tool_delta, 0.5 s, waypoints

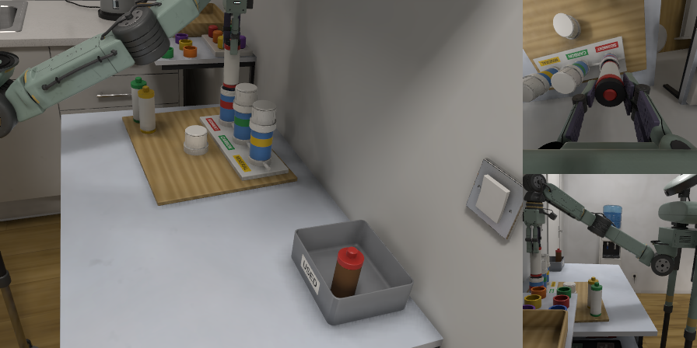R -47 391 1272, 0 100 0, -18 0 98, 42. Base. Camera 652, 4 53 85, 100 -8 0

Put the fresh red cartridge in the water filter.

R501499545500500500490
